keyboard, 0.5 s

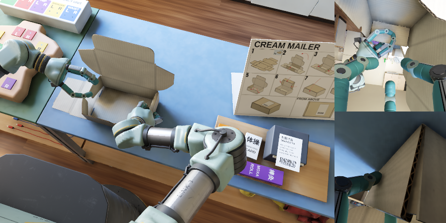R -64 882 381, 17 77 61, -96 -1 29, 10, tips 0 -22 145, 2 7 140, -8 6 143. L -249 769 433, 87 42 -24, -6 59 81, 41, tips 0 27 147, 25 -15 147, -25 -14 147. Base. Camera 921, 1 92 40, 100 -1 0

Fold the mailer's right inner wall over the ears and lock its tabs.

R> z12 thumb 0 -1 1 index 2 1 3 L> d20 r8 k7 q10 j17 x14 thumb 0 -5 -2 index -5 2 -2 middle 5 2 -2
